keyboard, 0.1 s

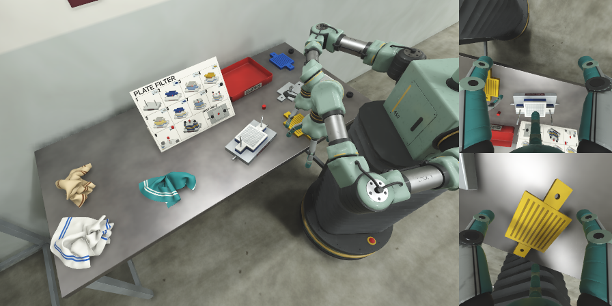R 296 852 781, 0 100 0, 84 0 54, 142, tips 0 -80 147, 70 40 147, -69 40 147. L 251 702 510, 0 100 0, -20 0 -98, 142, tips 0 82 147, 71 -41 147, -71 -41 147. Base. Camera 913, -4 82 57, 100 5 0

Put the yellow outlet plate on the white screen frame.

R> f6 x1
